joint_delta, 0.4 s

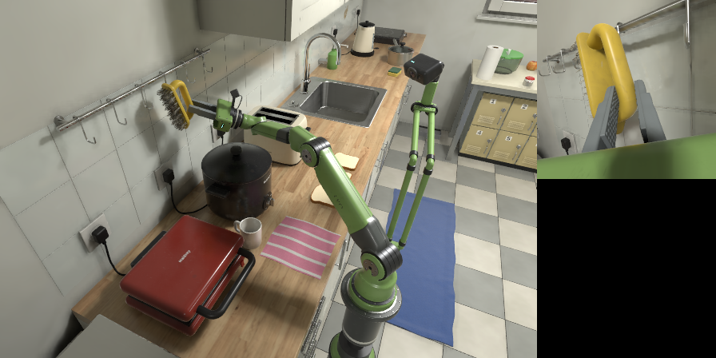R joints 27 50 54 98 81 33, 664 -133 1322, 79 49 37, 47 -87 13, 23. Camera 17 647 1797, 34 -71 -62, -90 -43 0

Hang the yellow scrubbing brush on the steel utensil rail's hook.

R494551408499468547477
